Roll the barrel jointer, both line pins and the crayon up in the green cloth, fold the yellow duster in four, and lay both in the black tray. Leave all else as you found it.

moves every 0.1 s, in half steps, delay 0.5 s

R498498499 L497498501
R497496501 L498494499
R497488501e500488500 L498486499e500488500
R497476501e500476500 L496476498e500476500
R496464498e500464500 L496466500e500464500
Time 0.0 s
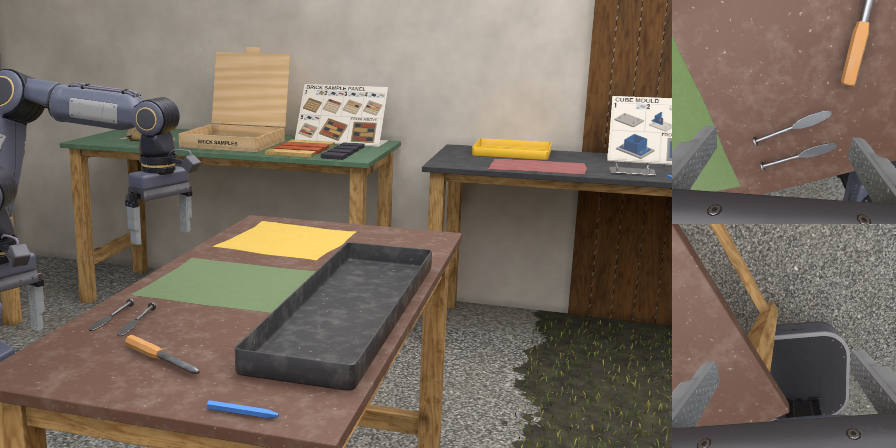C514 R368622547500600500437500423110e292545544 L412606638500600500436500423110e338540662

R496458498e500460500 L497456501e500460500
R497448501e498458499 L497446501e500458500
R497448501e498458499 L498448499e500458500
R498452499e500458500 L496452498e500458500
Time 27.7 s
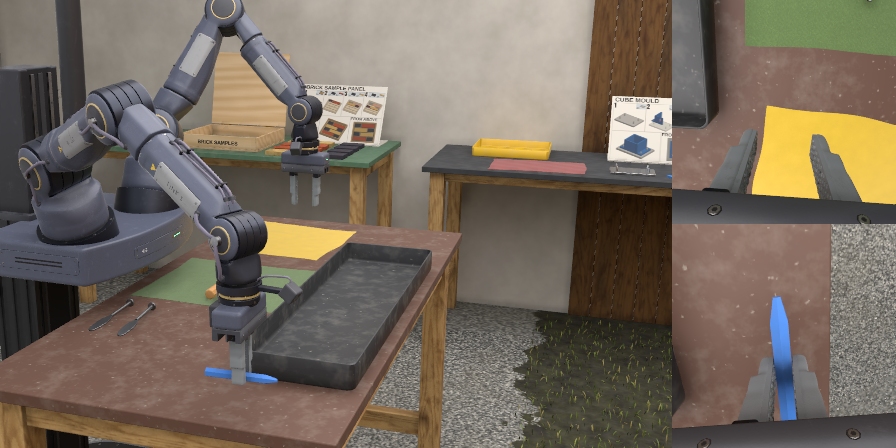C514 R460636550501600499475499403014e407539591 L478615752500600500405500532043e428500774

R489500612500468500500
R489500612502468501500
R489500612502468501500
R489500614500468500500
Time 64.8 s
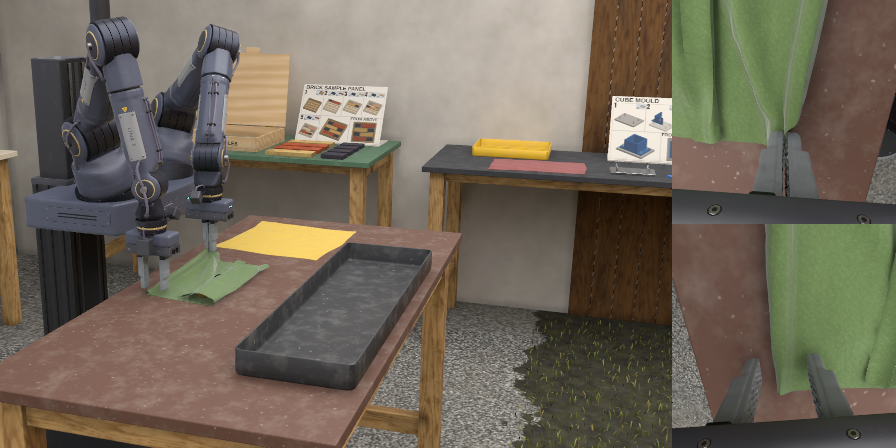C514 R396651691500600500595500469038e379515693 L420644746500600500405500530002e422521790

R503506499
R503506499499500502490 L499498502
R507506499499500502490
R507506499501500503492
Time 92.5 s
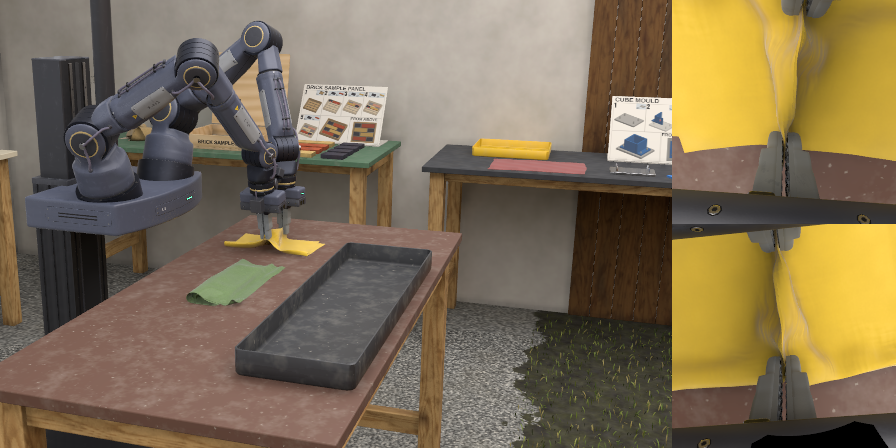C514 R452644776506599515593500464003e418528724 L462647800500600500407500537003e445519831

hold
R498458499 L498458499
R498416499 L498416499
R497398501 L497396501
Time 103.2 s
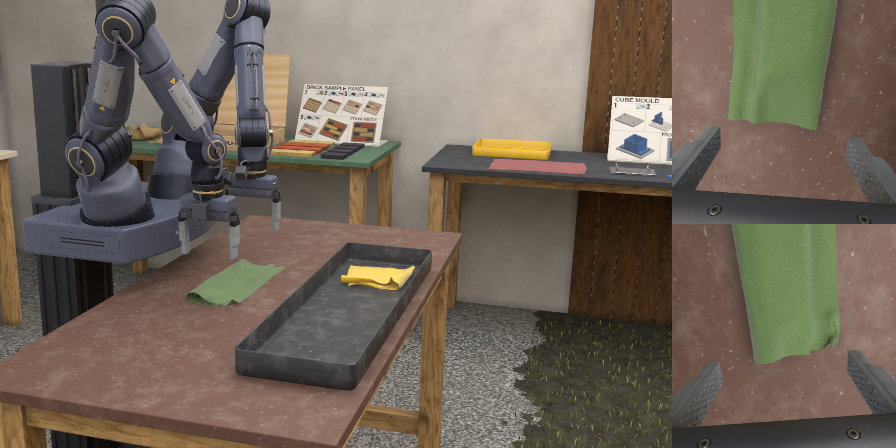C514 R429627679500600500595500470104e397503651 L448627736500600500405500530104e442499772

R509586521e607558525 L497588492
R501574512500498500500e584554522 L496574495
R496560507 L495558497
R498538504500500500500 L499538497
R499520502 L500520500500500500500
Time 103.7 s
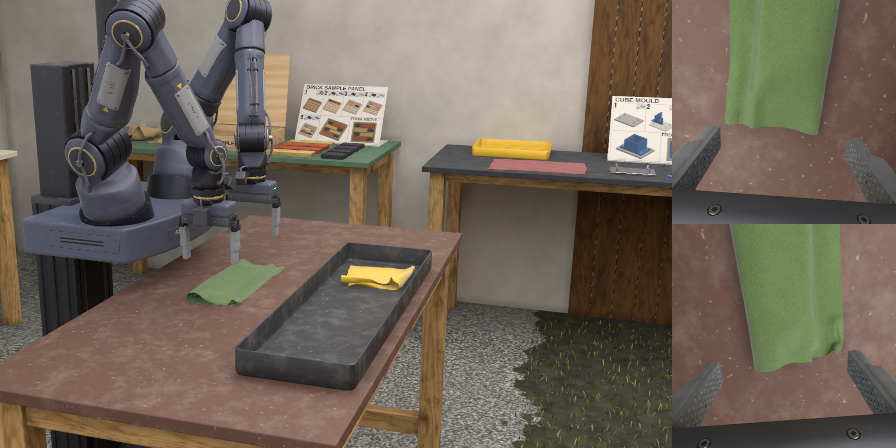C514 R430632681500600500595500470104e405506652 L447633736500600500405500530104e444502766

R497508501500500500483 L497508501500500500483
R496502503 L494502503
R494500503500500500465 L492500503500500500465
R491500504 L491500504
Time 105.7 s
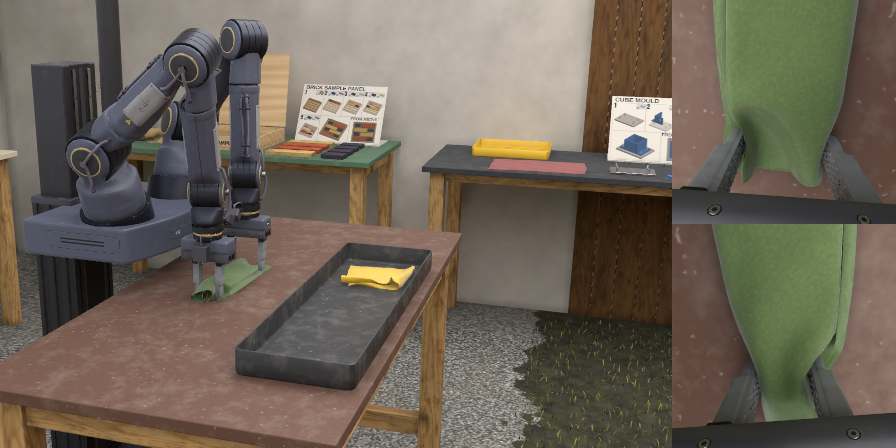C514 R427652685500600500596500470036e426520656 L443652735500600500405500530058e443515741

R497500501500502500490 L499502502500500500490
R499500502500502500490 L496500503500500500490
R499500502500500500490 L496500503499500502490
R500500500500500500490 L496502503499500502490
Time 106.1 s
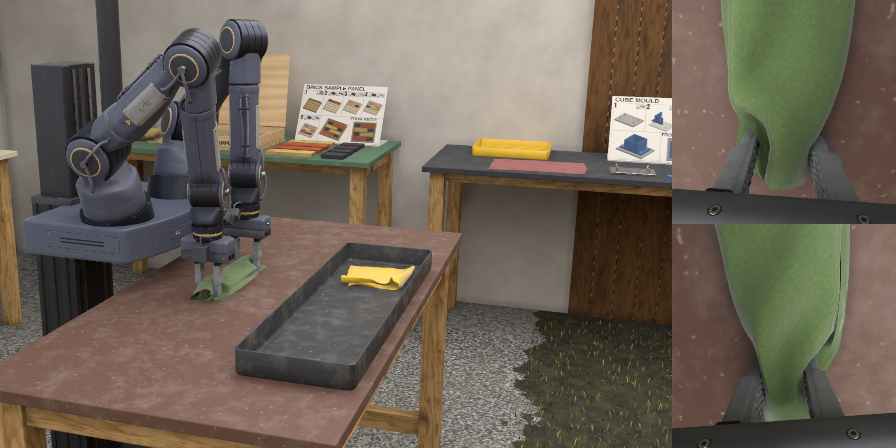C514 R427652685500600500596500471029e426521656 L443652735500600500405500530039e443515740

R500500500500502500490 L499502502500500500491
L496502503502500501495
L496502503502500501495
L499502502500500500495
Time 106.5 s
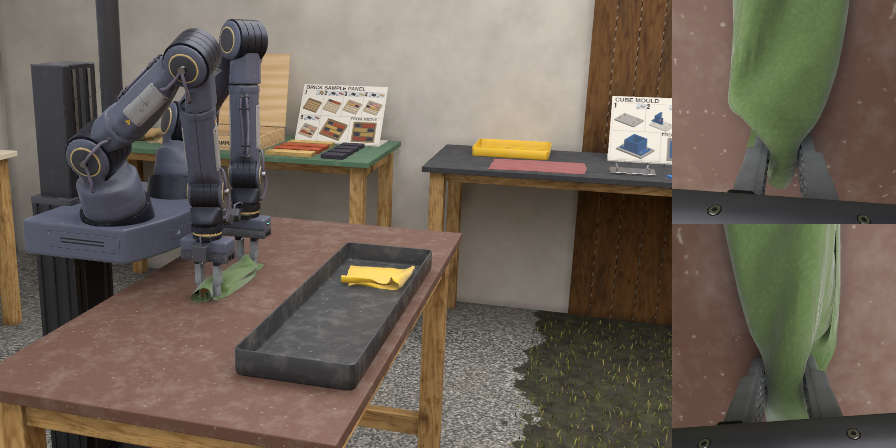C514 R427652685500600500596500471028e426521656 L443652735501600500405501530019e442515740

hold
hold
hold
hold
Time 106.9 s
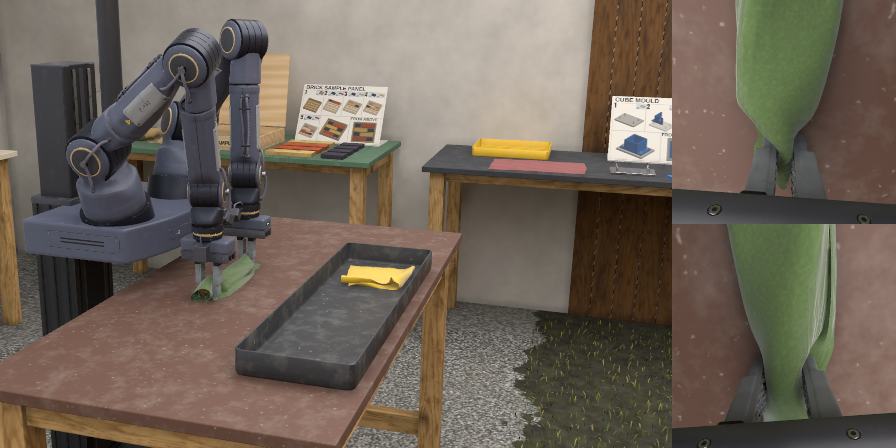C514 R427652685500600500596500471027e426521656 L443652735500600500405500530010e443515741

hold
R498480504 L497482501
R498462504 L497462501
R498452504 L497452501
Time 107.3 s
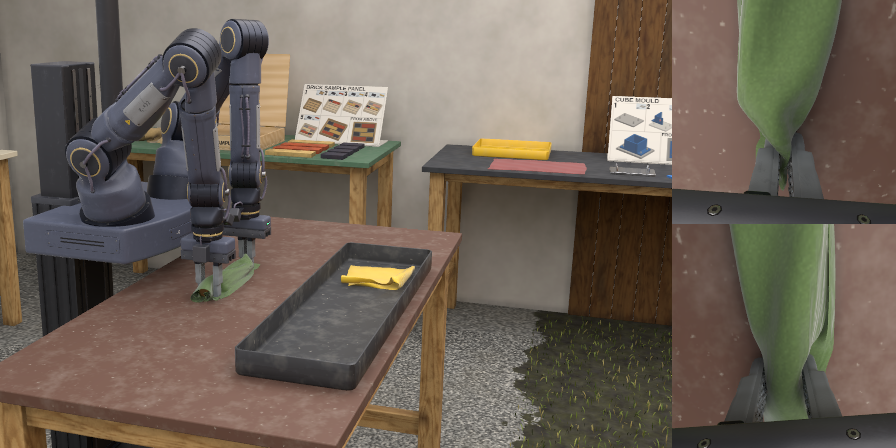C514 R427652685500600500596500471027e426521656 L443652735500600500405500530007e443515741

R499456502 L497456501
R499470502 L499472502
hold
hold
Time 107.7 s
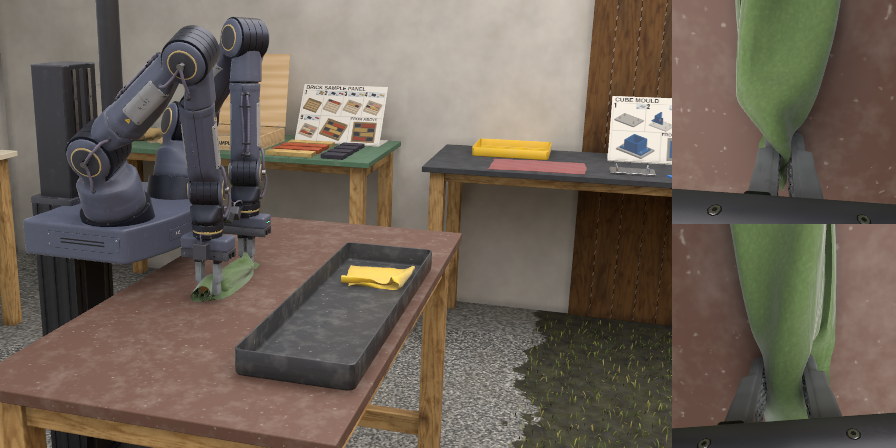C514 R427649685500600500596500471027e425519657 L443649735500600500405500530007e443514742

hold
hold
L497498501
hold
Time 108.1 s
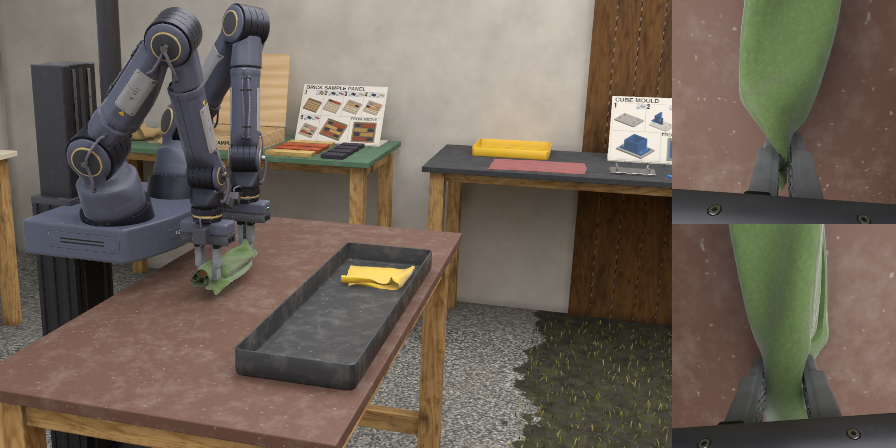C514 R427642686500600500596500471027e417511658 L443642735500600500405500530007e443507752

hold
R502456501 L500456500
R505416496 L504416493
R514416473 L515416472
R529442445 L531442446
R545468424501502498500 L545470424500500500500
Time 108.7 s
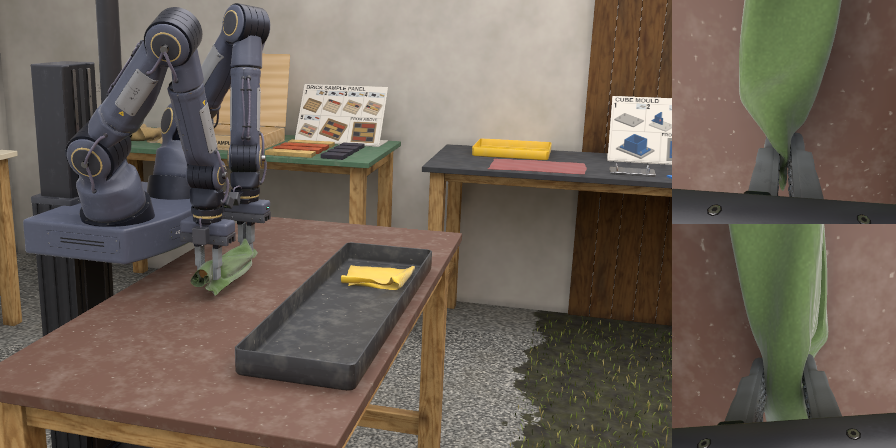C514 R427642686500600500596500471027e417511658 L443642735500600500405500530007e443507752

R552488414 L550490413499500497500
R552498410497500494500 L552498410498500495500
R551498412496500491500 L554500411497502492500
R553498413497500489500 L555500414496502491500
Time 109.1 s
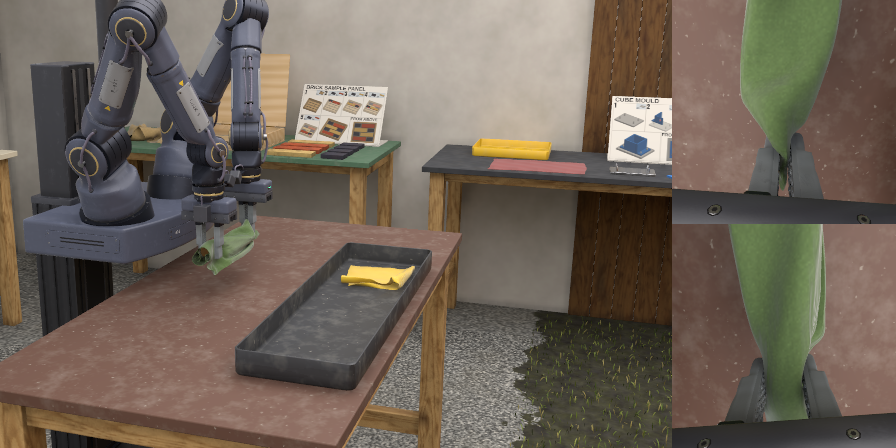C514 R430628682500600500596500470027e402503653 L446628731500600500405500530007e441500767

R556498414497500489500 L556498416495500488500
R567498425497502489500 L566498426497500489500
R581496436497502489500 L579498436497500489500
R590496455496500491500 L591500453496500491500
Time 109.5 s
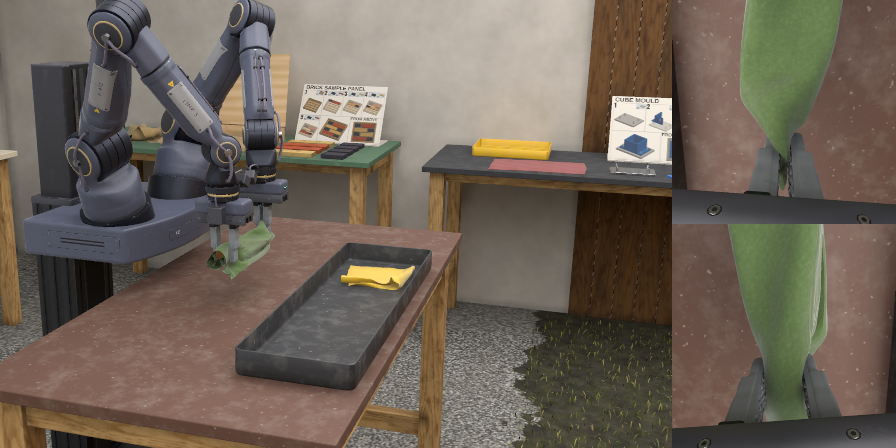C514 R441626663502600500595498470027e395505646 L457625712503600500405503530007e445504762

R596496465496500491500 L598500464494502490500
R599504471496502491500 L599504471496502491500
R594514473497502492500 L592514472497500494500
R570538478 L570540478
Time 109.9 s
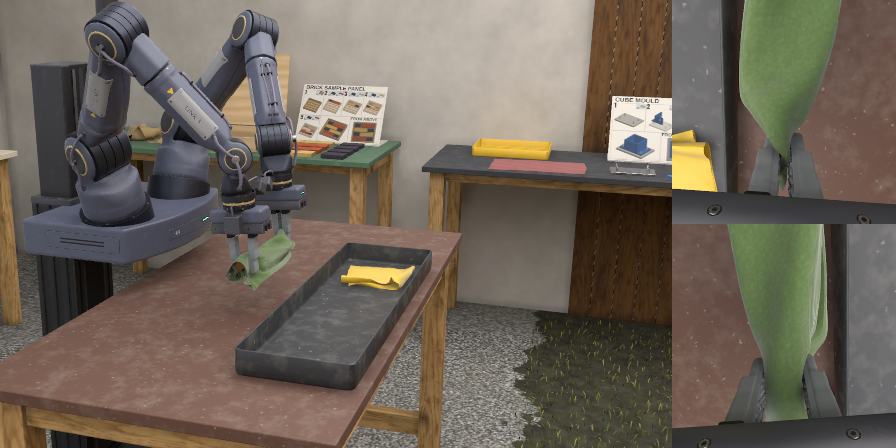C514 R454626645509600498595490469027e395509641 L470625695510600498405510531006e448512751

R549560485 L550562486
R534560491 L536562492
R528544494 L528548494
R526532493 L525536495
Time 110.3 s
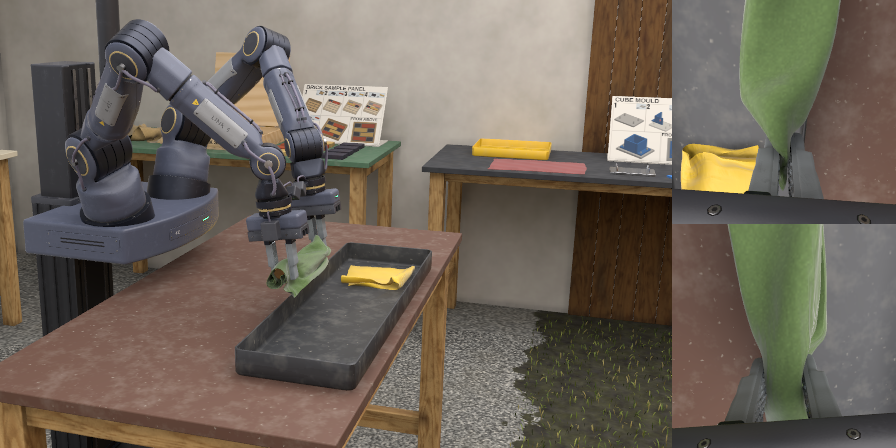C514 R475627637515599495594484470027e404517637 L491626686515599495406516531006e455521747

R526528493 L526530493
R529526493 L527526492
R529526493 L529528493
R529526493 L528528494
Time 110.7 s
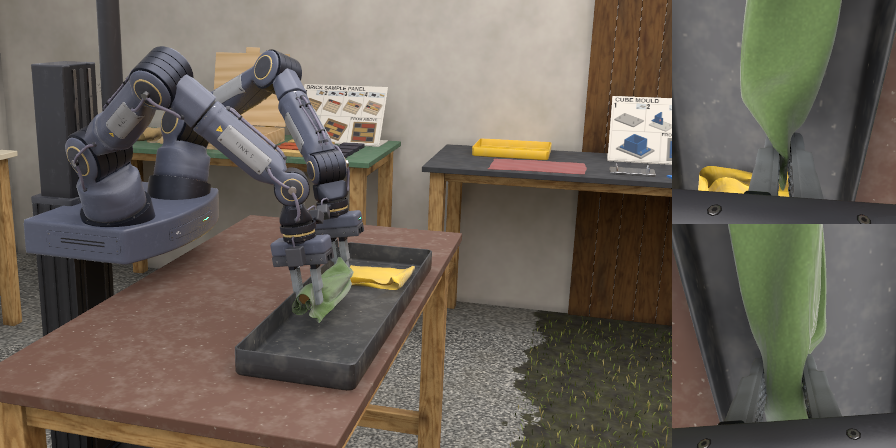C514 R485639633516599495594483469027e415528635 L502638682516599495406517531006e461534743

R526526493498500499510 L523526494501500498516
R515514497 L515514497
R504500500500500500529 L504502500498500499538
R496494503 L499494502
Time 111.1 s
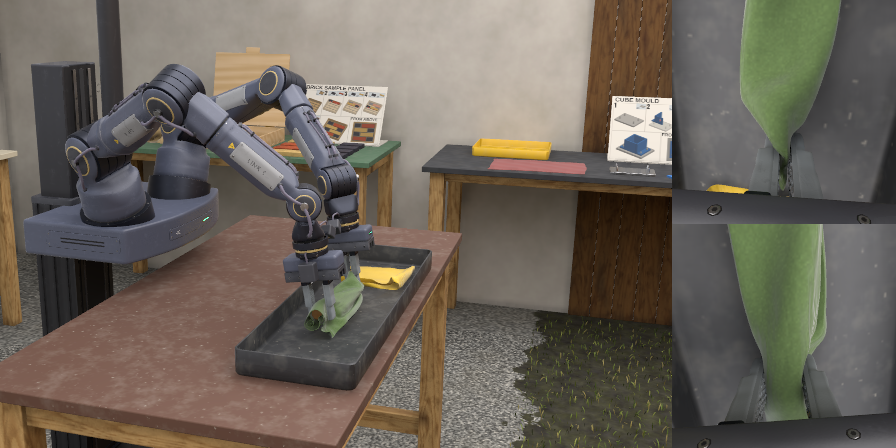C514 R492645631516599495594483470027e421536635 L508645680516599495406517531006e464543740

R496496503 L498494504
hold
R499496502 L499496502
hold
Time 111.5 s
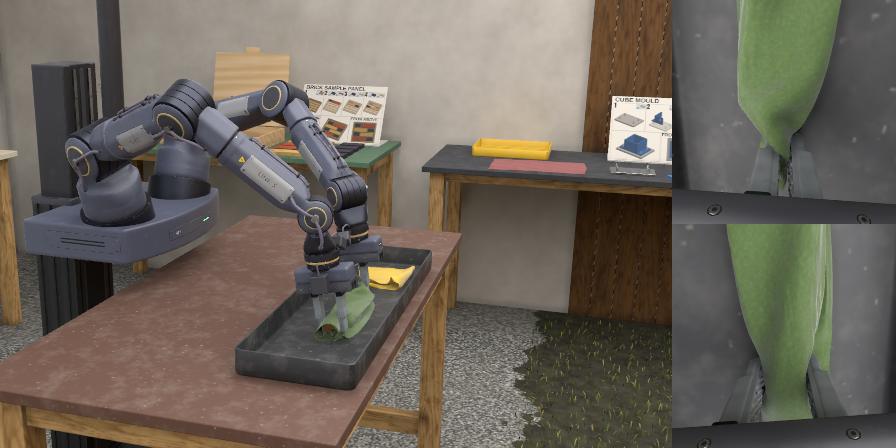C514 R496650630516599495594483470039e425543635 L513650679516599495406517531010e466551738

hold
hold
hold
hold
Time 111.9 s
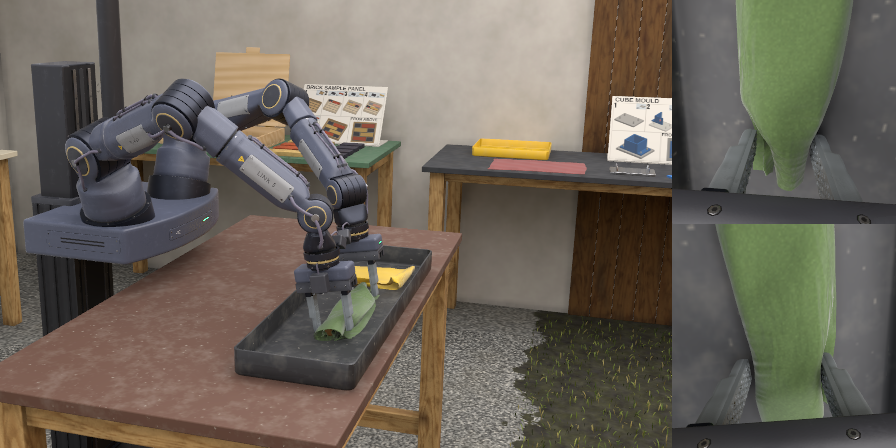C514 R496650630516599495594483470056e425543635 L513649679516598494406517531044e466550738

L500498504
R499496502
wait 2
R498498504
R498494504 L498494504
R498478504 L498478504
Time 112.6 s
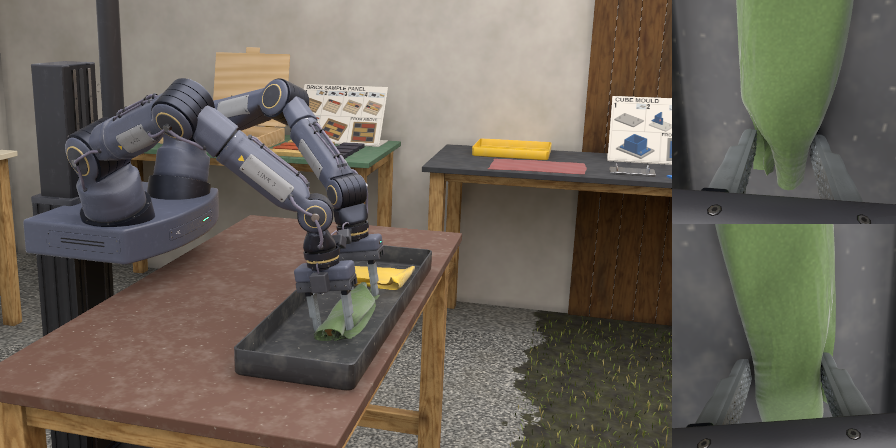C514 R496649630516599495594483470056e425543635 L513649679517598494406517531044e466550738

R499458502 L499458502
R499440502 L497440501
R499430502500500500504e479470498 L496430503500500500506
R495416504 L495416504
R489406503500500500518 L490408506500500500523
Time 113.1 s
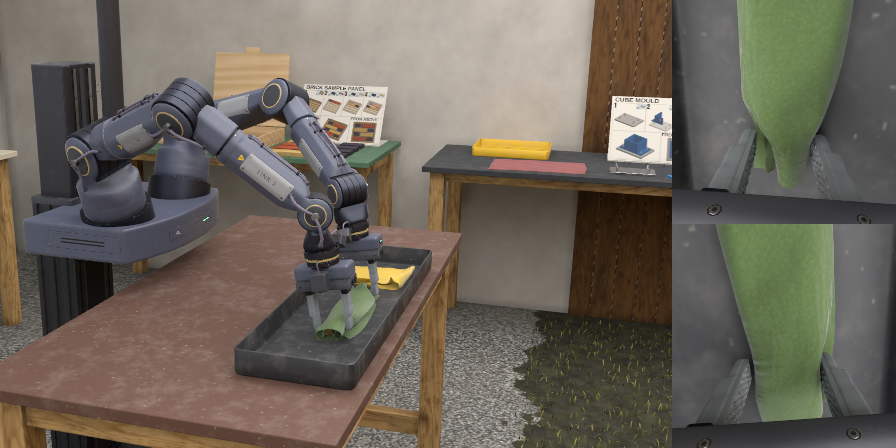C514 R496649630516599495594483470056e425542635 L513649679516598494406517531044e466550739

R471408507 L472410515
R447420510500500500533 L453418525500500500531
R426436515 L430436533
R414454518500500500518 L420456539502500501518
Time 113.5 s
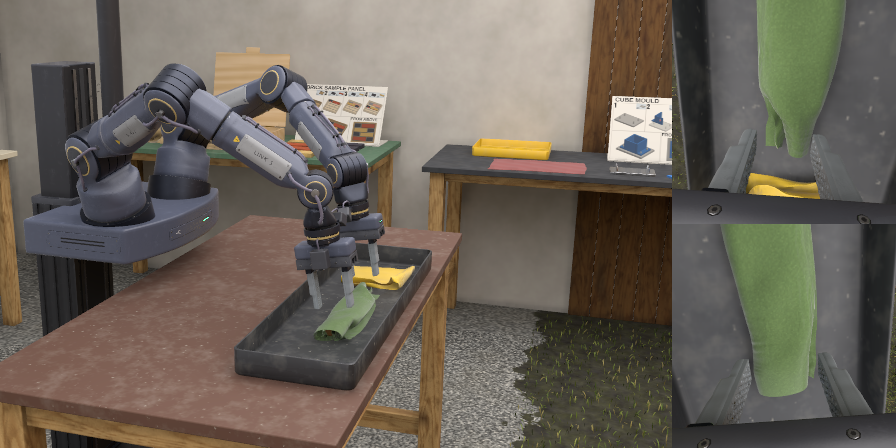C514 R496636630516599495594483470056e421536635 L513636679517598494406518531044e465542741

R406464520 L414464543
R404468519 L414468543
R404468519 L411468544
R412470517 L418470540
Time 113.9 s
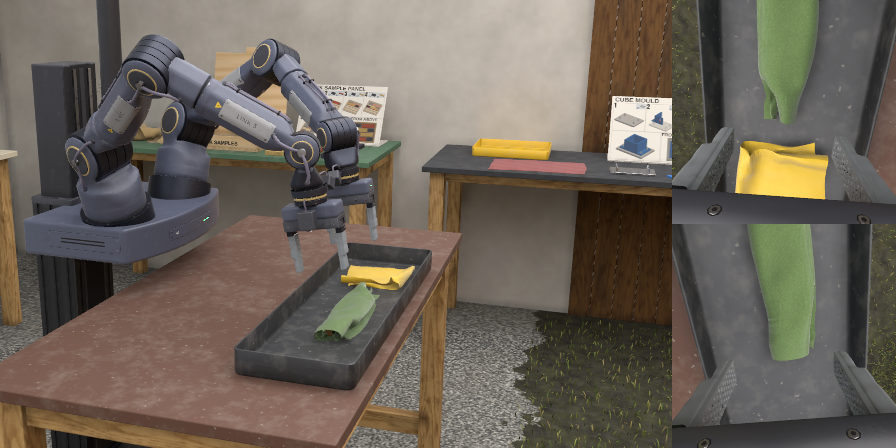C514 R488618631516599495594483470088e411523636 L506617683517598494406518531085e460528746

R444482511 L449482528
R481494506 L481494510
hold
hold
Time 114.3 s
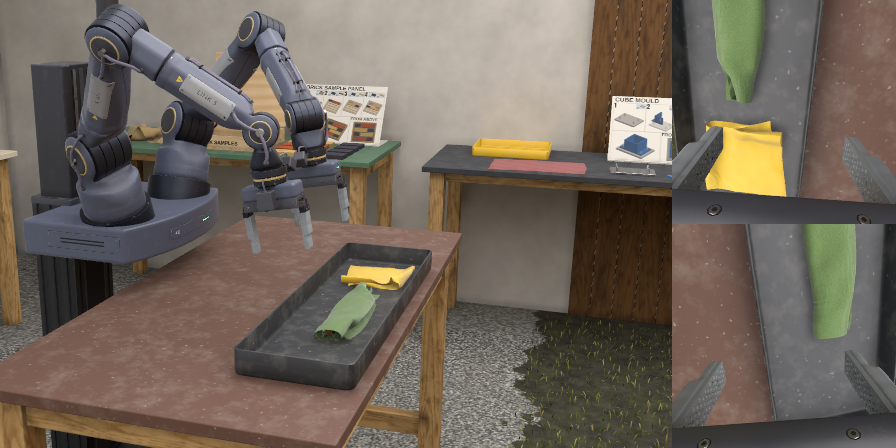C514 R469610635517598495594483470099e395510639 L487610691517598495406518531099e452512755

hold
R496496503
hold
hold
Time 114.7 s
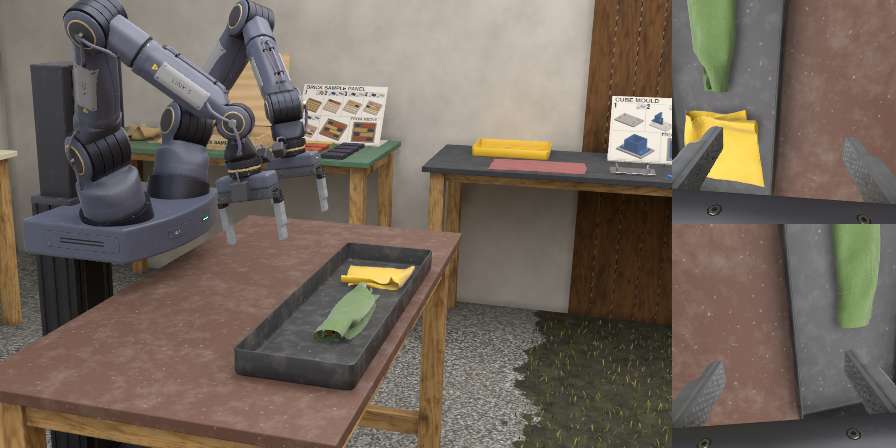C514 R459607637517598495594483470099e385504643 L478607696517598495406517531099e446505760

hold
hold
hold
hold
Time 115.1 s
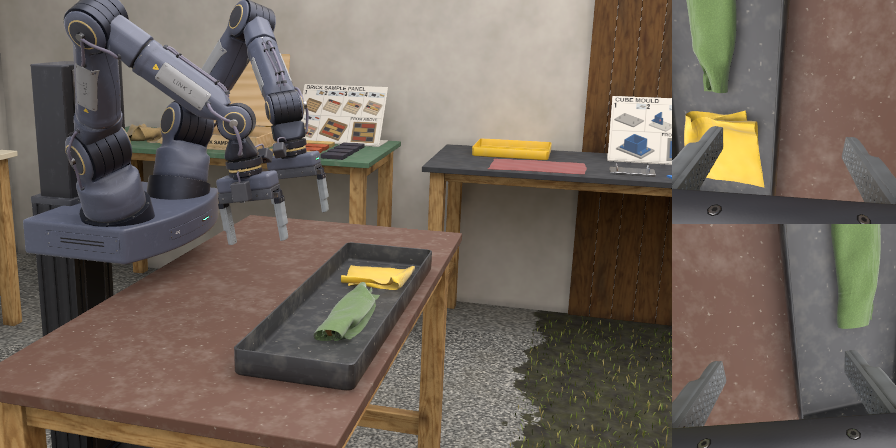C514 R459607637516599495594483470099e385504643 L478607696516599495406517531099e446505760

hold
hold
hold
hold
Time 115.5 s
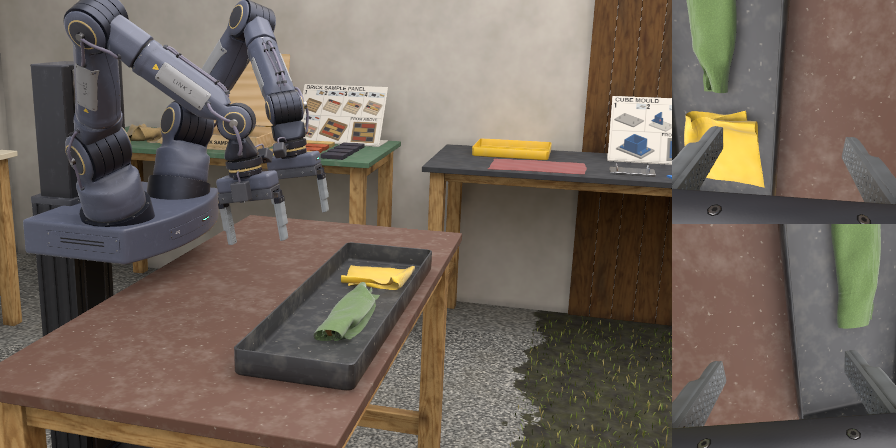C514 R459607637516599495594483470099e385504643 L479607695516599495406517531099e446506760

hold
hold
hold
hold
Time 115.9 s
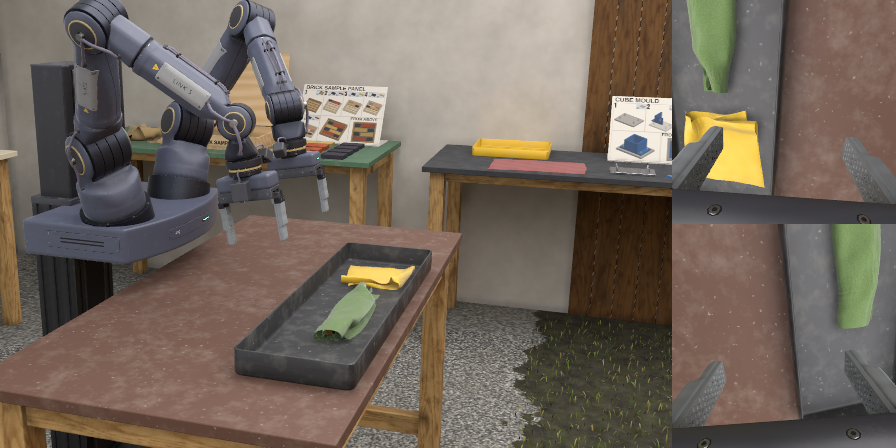C514 R459607637516599495594483470099e385504643 L479607695516599495406517531099e446506760

done
